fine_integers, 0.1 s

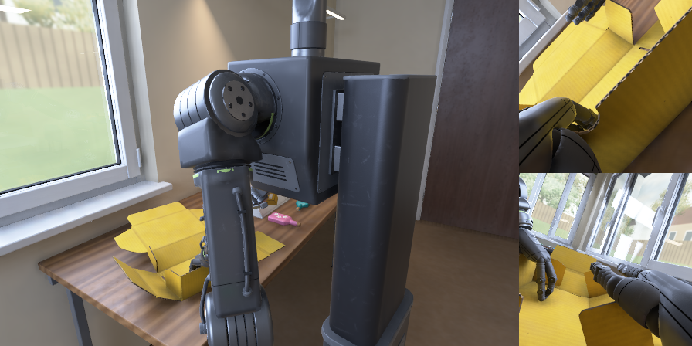R 441 -115 54, -21 64 -74, 37 75 55, 40, tips 58 73 73, 29 121 81, 5 132 82, -19 122 81, -41 102 71. L 324 50 13, 4 0 -100, -98 22 -4, 76, tips 14 3 104, 18 -86 105, 4 -86 105, -10 -86 102, -23 -85 87. Base. Camera -269 503 552, 63 -72 -29, -75 -66 -1
44100,-11462,5408,-4059,-26272,-9162,4010,5765,7350,7278,2867,12086,8070,458,13153,8213,-1900,12223,8122,-4089,10246,7100,32412,5027,1259,-19465,24265,-459,7569,1359,259,10392,1779,-8578,10537,374,-8562,10508,-1048,-8623,10232,-2343,-8515,8731,0,0,0

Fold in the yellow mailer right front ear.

41960,-10828,3949,-4054,-26182,-9229,4020,5745,7324,7288,2876,12201,7869,462,13163,8200,-1915,12388,7908,-4113,10415,6891,31935,5200,380,-19689,24451,28,6089,1376,265,10392,1783,-8566,10487,424,-6471,10607,-1089,-8666,10187,-2377,-8536,8761,6,12,0
